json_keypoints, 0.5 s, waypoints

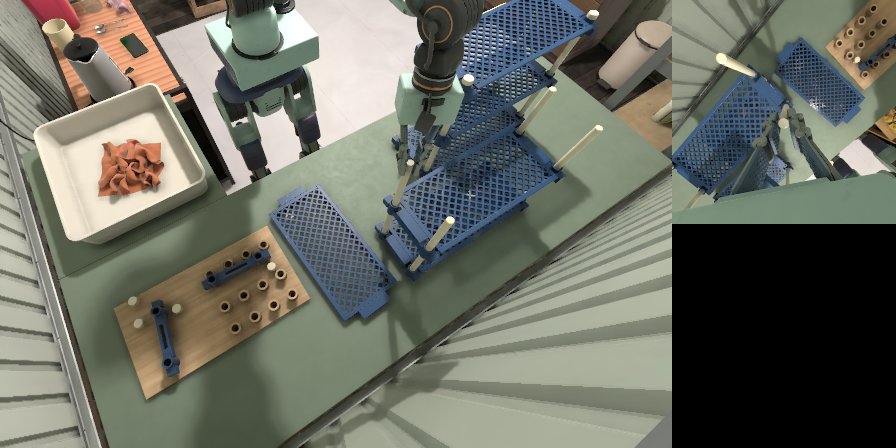R 642 55 1171, 15 -10 -98, -51 -86 0, 15. Base. Camera 887 -286 1738, -34 23 -91, 53 84 1
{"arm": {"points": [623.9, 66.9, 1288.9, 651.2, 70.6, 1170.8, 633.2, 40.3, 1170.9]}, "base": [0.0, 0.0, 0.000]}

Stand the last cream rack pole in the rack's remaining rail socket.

{"arm": {"points": [624.5, 66.5, 1260.0, 647.3, 63.2, 1141.8, 636.9, 46.1, 1142.0]}}
